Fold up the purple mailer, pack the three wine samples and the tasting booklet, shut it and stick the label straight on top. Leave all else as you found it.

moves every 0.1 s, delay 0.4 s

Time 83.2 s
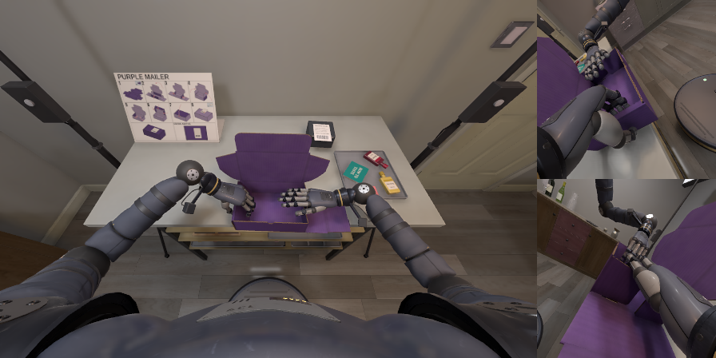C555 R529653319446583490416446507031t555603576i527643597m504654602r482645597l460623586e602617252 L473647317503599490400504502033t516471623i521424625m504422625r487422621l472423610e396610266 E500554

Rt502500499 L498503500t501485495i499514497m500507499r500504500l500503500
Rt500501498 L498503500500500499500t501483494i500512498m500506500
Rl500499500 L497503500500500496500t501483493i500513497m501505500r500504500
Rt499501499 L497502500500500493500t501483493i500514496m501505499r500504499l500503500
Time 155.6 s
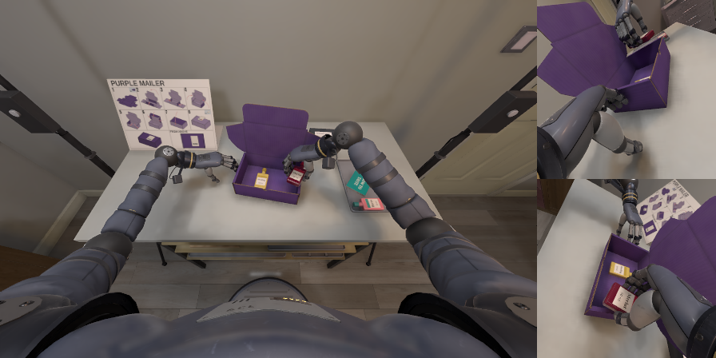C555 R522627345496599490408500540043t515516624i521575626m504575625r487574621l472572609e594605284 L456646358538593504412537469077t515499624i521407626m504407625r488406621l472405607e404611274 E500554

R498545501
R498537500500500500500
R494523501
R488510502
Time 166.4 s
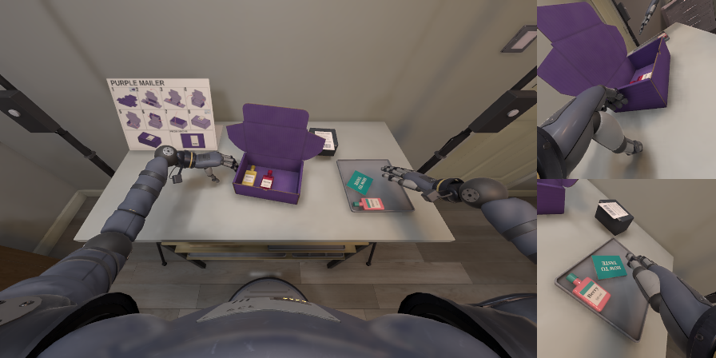C555 R610634331491600502487496599030t555604575i526644596m504653602r482645597l460623585e633577227 L456646358538592504413537469077t515499624i521407625m504407625r488406621l472405607e404611274 E500554

hold
Ri500499501
Rt511492504i499495506m500498502r500499501
Rt523468520i498488512m500488511r501494506l501499502
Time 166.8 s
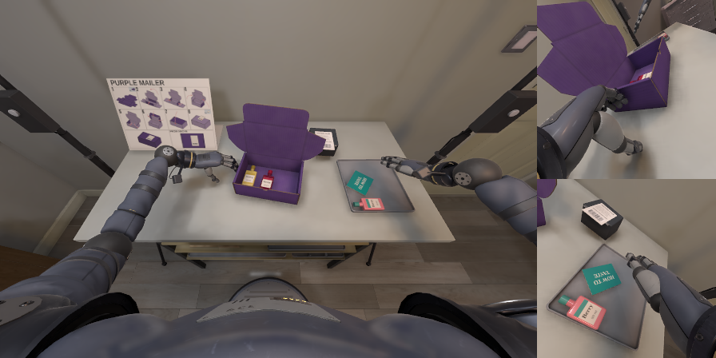C555 R608629336490600499497500600030t555604575i526644596m504653602r482645597l460623585e635574235 L456646358538592504413537469077t515499624i521407625m504407625r488406621l472405607e404611274 E500554

Rt514438538i496474521m500472518r503485514l504494507
Rt480415545i496473519m500468517r504473519l508487513
Rt441413531m500469512r504472516l509486513
Rt450443512i498486507m500479505r502482509l507491508
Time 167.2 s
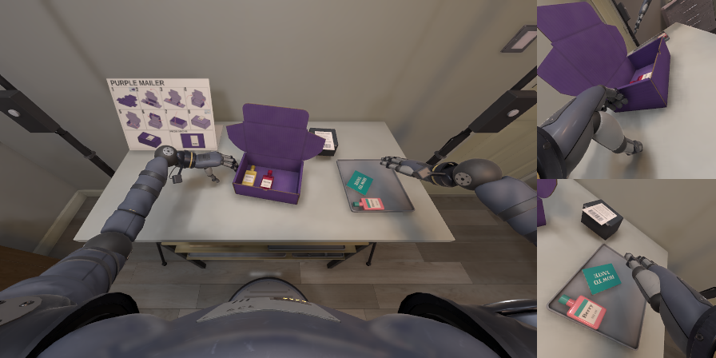C555 R608629336490599500497500600032t561600577i526641600m504652603r482644598l460623585e635574235 L456646358538592504413537469077t515499625i521407625m504407625r488406621l472405607e404611274 E500554

Rt466470499i499492504m500488503r501488505
Rl502496503
Rt493496499
R499500500t497502501i500498501m500498500r500497500l501497502
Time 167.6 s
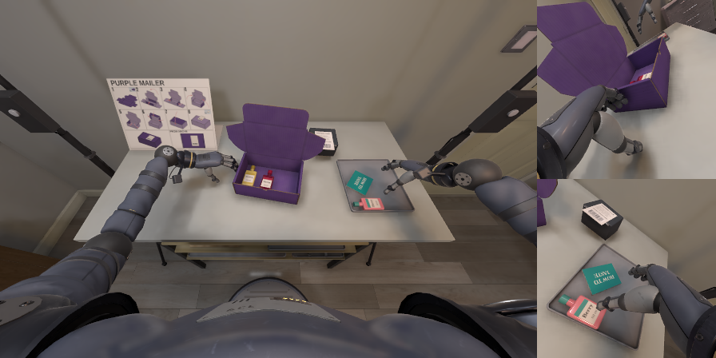C555 R608629336490599500497500600093t538506626i522613621m504614624r487615618l469610598e635574235 L456646358538592504413537469077t515499624i521407625m504407625r488406621l472405607e404611274 E500554

R487505501501500500500t498505501i500490501m500490500r500489500l501492505
R470512503502500499500i500489501m500489500l501492504
R459516505502501499500t500506501i500494501m500495500r500496500
R456516506503501499500r500498500l500499501
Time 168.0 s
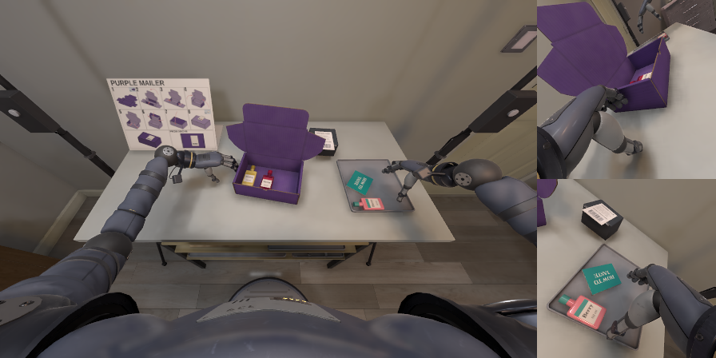C555 R608629336490599500497500600096t516488623i521606624m504606626r487607622l471605602e635574235 L456646358538592504413537469077t515499624i521407625m504407625r488406621l472405607e404611274 E500554

R456517506503501499500t500509502i500496501m500499500l500499501
R457517506503501499500t500502500i500498500
R464516505503500499500t500508501i500497500m500497500
R473516503502500499500t500518501i500493501m500495500
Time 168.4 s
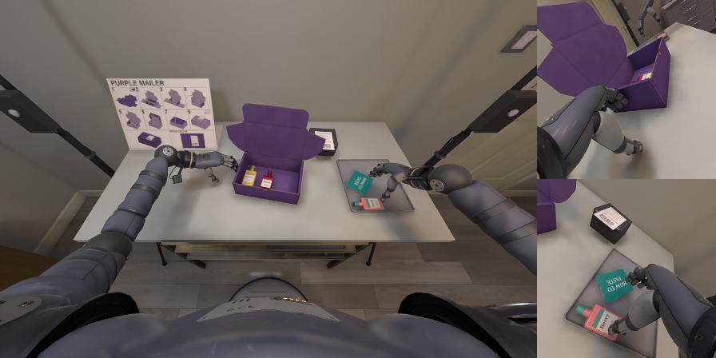C555 R595634338491600502498498600087t515495625i521596626m504597626r487598622l472597606e632582238 L456646358538592504413537469077t515499624i521407625m504407625r488406621l472405607e404611274 E500554

R486516501t500498499i500501499m500499500
R498515500t500501500i500499500m500498500
R508511500t500488498i500505499m500502500
R515505500
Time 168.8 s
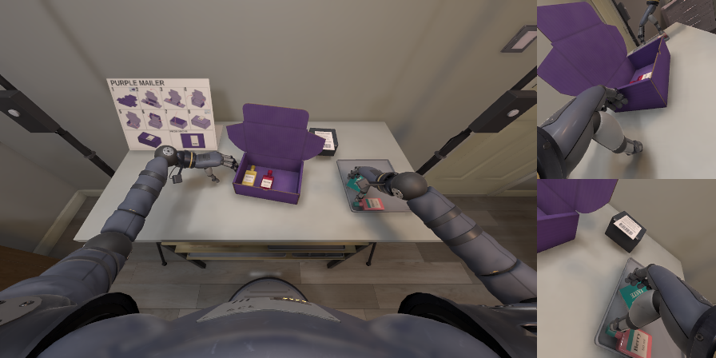C555 R578641340493600507499493600077t515502626i521593626m504595625r487596622l472596607e623598242 L456646358538592504413537469077t515499624i521407625m504407625r488406621l472405607e404611274 E500554

R520501500
R521500500
R521500498
R519499496t499499500
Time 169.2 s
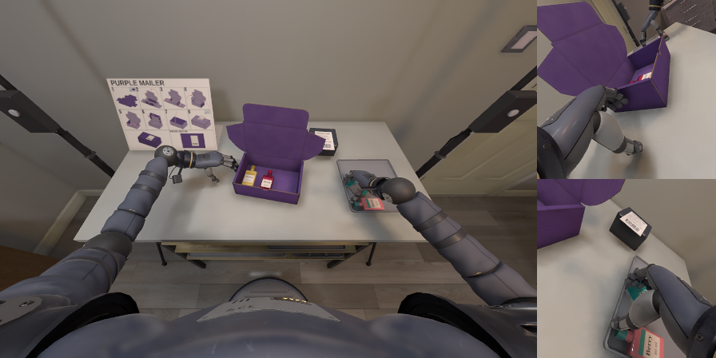C555 R578647341493600507499493600076t515502625i521593626m504594626r487596622l472596607e620602242 L456646358538592504413537469077t515499624i521407625m504407625r488406621l472405607e404611274 E500554

R514498488t498499500
R510497478
R515498475
R525499479t500501500
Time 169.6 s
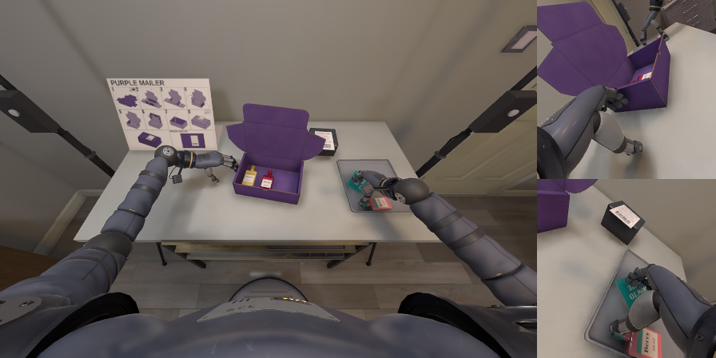C555 R587647340493600507499493600081t516498625i521595626m504595625r487596622l472596607e624597240 L456646358538592504413537469077t515499624i521407625m504407625r488406621l472405607e404611274 E500554

R532500488
R533502496
R527503502
R519502505
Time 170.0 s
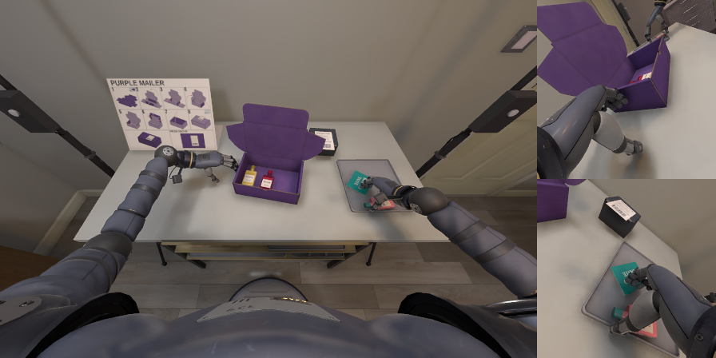C555 R594646332493599507499493600082t514497625i521595626m504595625r487596622l472596607e629589233 L456646358538592504413537469077t515499624i521407625m504407625r488406621l472405607e404611275 E500554

R510501508
R504500511
R501500513
R500500513
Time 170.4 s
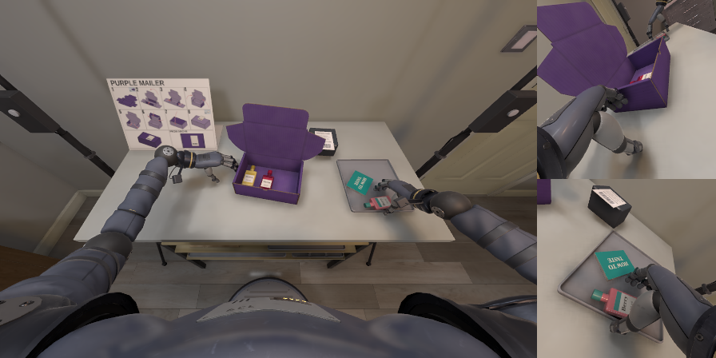C555 R606647331493599507499493600081t514499625i521595626m504595625r487596622l472596607e634577230 L456646358538592504413537469077t515499624i521407625m504407625r488406621l472405607e404611274 E500554

R500500513
R499500512t501501500i500499500m500499500r500499500l500498501
R499496507t501500500i500496500m500495500r500496500l500496502
R499491499499500500500r500495500l500496502
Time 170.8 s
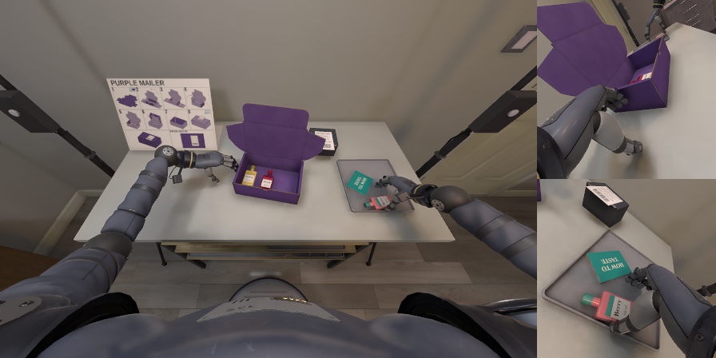C555 R608647335493600507499493600082t514498625i521595626m504595625r487596622l472596607e634578233 L456646358538592504413537469077t515499624i521407625m504407625r488406621l472405607e404611274 E500554

R498487493497500502500t500499500i500496500m500495500r500495500
R496486491494501503500t500503500i501500500m500500499r500496500
R496490494495501502500t500515501i500495501m500498500
R499495498498500501500t500504500i500498500m500499500
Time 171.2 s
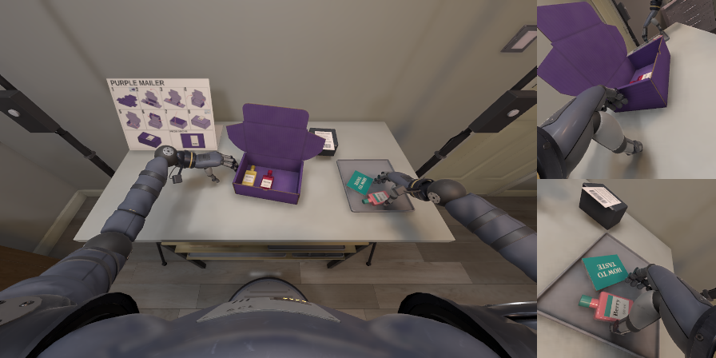C555 R608646339493600506499493600079t515499625i521592626m504592625r487594622l472593608e632581236 L456646358538592504413537469077t515499625i521407625m504407625r488406621l472405607e404611274 E500554

Rt500503499
Rt500508500i500496500m500496500
Rt500499500i500500499m500498500r500499500l500499500
R499502499500494500500t500504500i500497500m500495500r500495500l500496500
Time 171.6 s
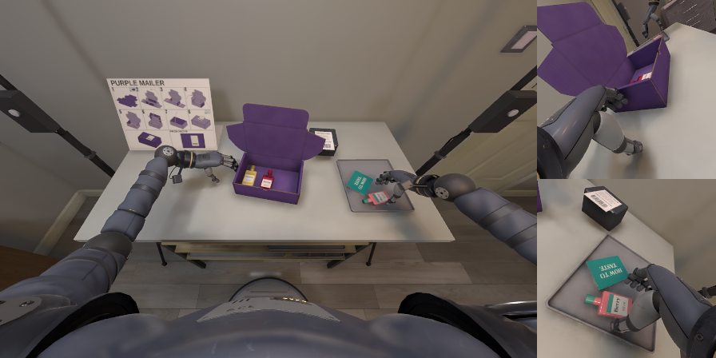C555 R606642336490599500500500600068t515506625i521589626m504589625r487589622l473590609e635576237 L456646358538592504413537469077t515499624i521407625m504407625r488406621l472405607e404611274 E500554

R497505498500487500500i500501500m500499500r500494500l500497500
R497507498500484500500t500509499i500497500m500498500l499500499
R497510497500485500500t500501500m500499500l499503498
R498515498500490500500t500506500i500495500m500497500l499503498
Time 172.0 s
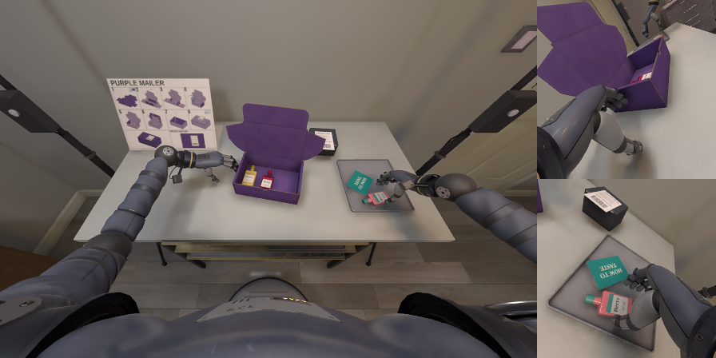C555 R606641336489599500499500600062t515509625i521586625m504586625r487589622l473588610e635575237 L456646358538592504413537469077t515499625i521407625m504407625r488406621l472405607e404611274 E500554

R499520499t500497500i500499500m500499500
R500515500
hold
hold
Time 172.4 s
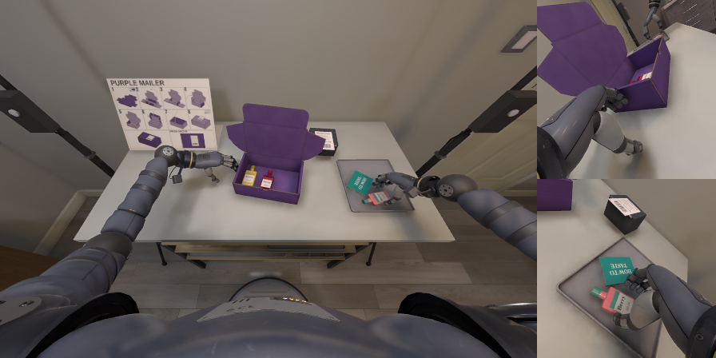C555 R605645335490599498477500597055t515513624i521584625m504584625r487583622l473583611e635574238 L456646358538592504413537469077t515499624i521407625m504407625r488406621l472405607e404611274 E500554

Rt500502500i500498500m500498500r500498500l499506498
Rt500505500i500495500m500495500r500495500l499504498
Rr500495500l499503498
Rt500505500i500495500m500495500r500495500l499502498
Rt500504500i500495500m500495500r500495500
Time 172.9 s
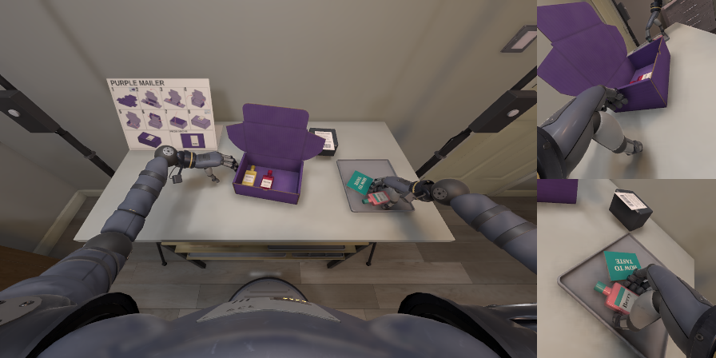C555 R605650335490599498476500597057t515511624i521583625m504583625r487583622l474582611e633579239 L456646358538592504413537469077t515499625i521407625m504407625r488406621l472405607e404611274 E500554

Rt500499500i500495500m500495500r500495500
Rt500505500i500498500m500499500r500495500l500495499
Rt501516498i500495499m500498499r500498500l500489500
Rt501525495i500491498m500497498r500498499
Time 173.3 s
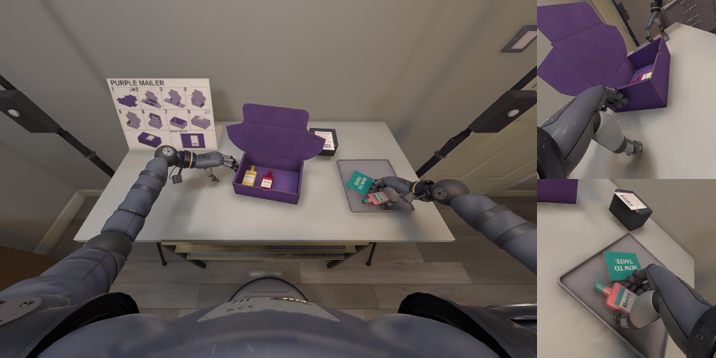C555 R605650335490599498476500597047t515516624i521578625m504578625r487578622l473584610e633579239 L456646358538592504413537469077t515499624i521407625m504407625r488406621l472405607e404611274 E500554

Rt501525495i500490498m500495499r500497499
Ri500487498m500493499l500497500
Rt500523495i500486498
hold
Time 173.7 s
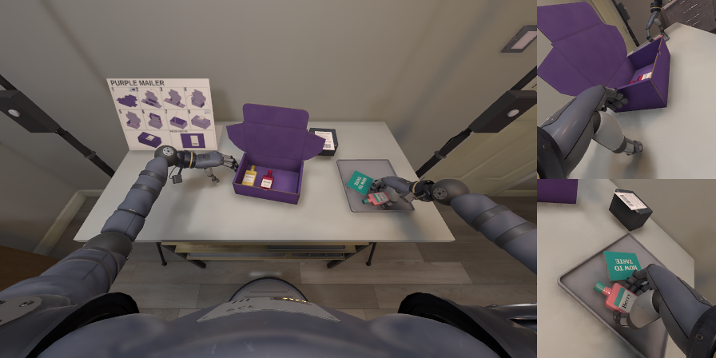C555 R605650335490599497476500597045t516516625i521576625m504576625r487575622l473577609e633579239 L456646358538592504413537469077t515499624i521407625m504407625r488406621l472405607e404611274 E500554

Rm500493498r501497499
R500493500
R500482500
R495472500500498500500
R488466499500496500500
R473470499500491500500
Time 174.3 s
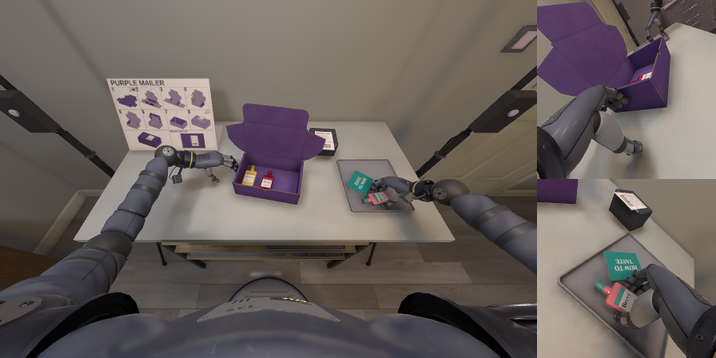C555 R605650335490599498476500597043t516517625i521576626m504576625r487575622l472573609e633579239 L456646358538592504413537469077t515499625i521407625m504407625r488406621l472405607e404611274 E500554

R457480499500485500500
R448488500500482500500
R445490500500481501500
R444490501500481501500
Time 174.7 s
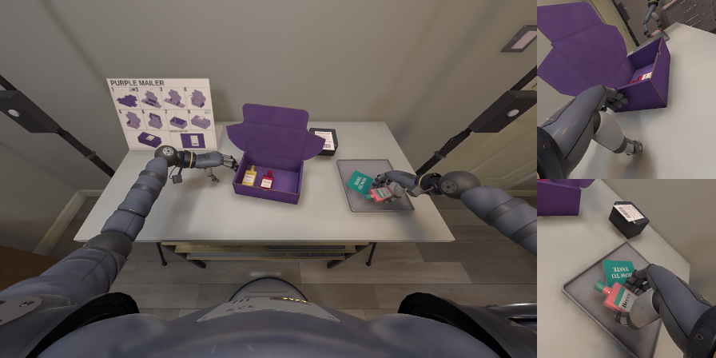C555 R603640335490599497473500596043t516517625i521576626m504576625r488575621l472573609e636571239 L456646358538592504413537469077t515499624i521407625m504407625r488406621l472405607e404611274 E500554

R444490502500481500500t499524494
R445491505500481500500
R446493508500481500500
R447494511500481500500
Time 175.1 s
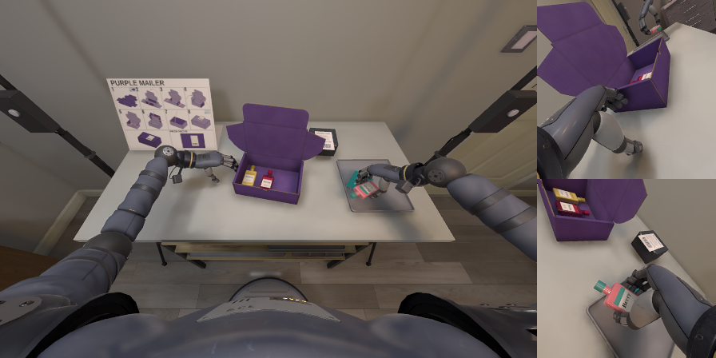C555 R582633334491599495450500587043t516517625i521576626m504576625r488575621l472573609e633579244 L456646358538592504413537469077t515499624i521407625m504407625r488406621l472405607e404611274 E500554

R447495513500481501500
R447496517500481501500
R447497519500481500500
R447497521500481500500
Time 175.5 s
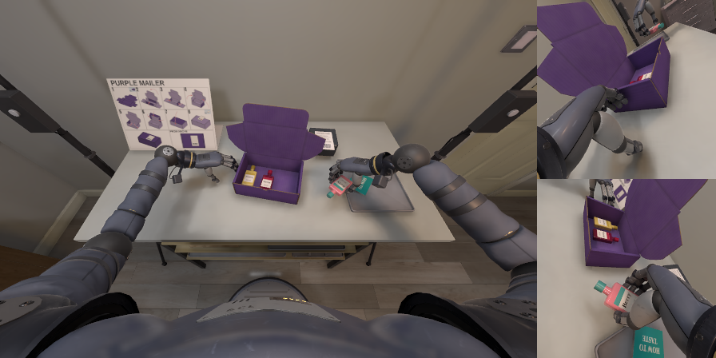C555 R559629336493599493428500569043t516517624i521576626m504576625r488575621l472573609e624592259 L456646358538593504412537469077t515499625i521407625m504407625r488406621l472405607e404611274 E500554

R448498522500481500500
R455505519500483500500
R464515515501487501500
R478530509501492501500
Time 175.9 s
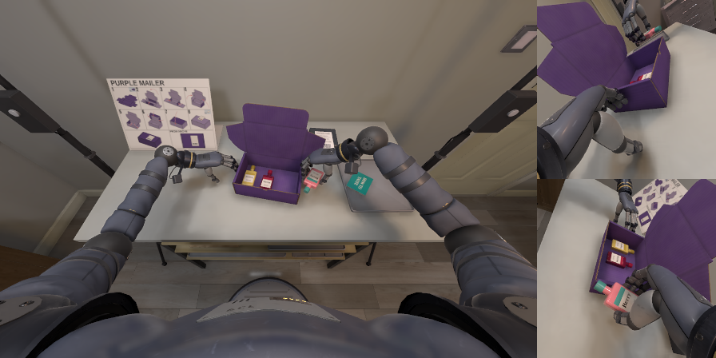C555 R536628343495599491411500546043t516517624i521576626m504576625r488575621l472573609e608599278 L456646358538593504412537469077t515499624i521407625m504407625r488406621l472405607e404611274 E500554

R491543503
R499542500
R501531500500500500500
R500520500
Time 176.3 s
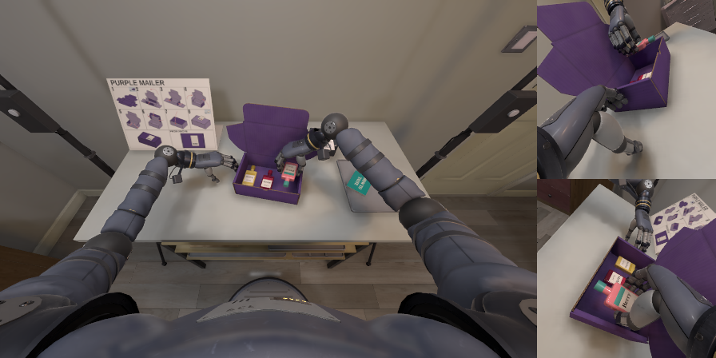C555 R517630351498599489403500522043t516517624i521576626m504576625r488575621l472573609e590599293 L456646358538592504413537469077t515499624i521407625m504407625r488406621l472405607e404611274 E500554

R500514499t498521496i499488498m500494499r500498500l501499500
R501508500t499510498i500495499m500497499r500499500l500499500
Rt501500500i500501500m500501500r500501500l500501500
Rt501499500i500502500m500502500r500502500l500502500
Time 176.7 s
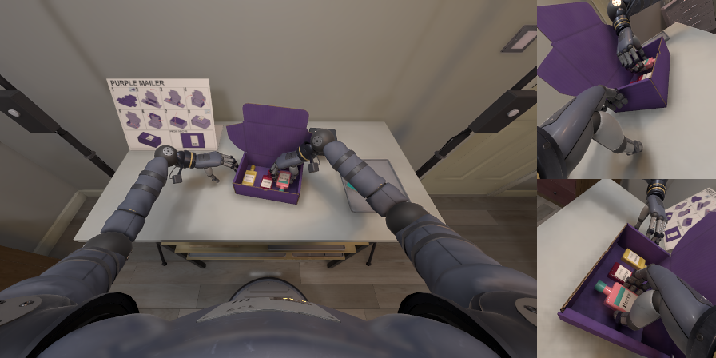C555 R514646352498599489402500519043t516517624i521576626m504576625r488575621l472573609e585604291 L456646358538593504412537469077t515499625i521407625m504407625r488406621l472405607e404611274 E500554

Rt500498500i500503500m500503500r500503500l500504500
Rt500497500i500504500m500505501r500504500l500505500
Rt499496500i500504500m499506501r500504500l500509500
Rt499498500m499506501r500503500
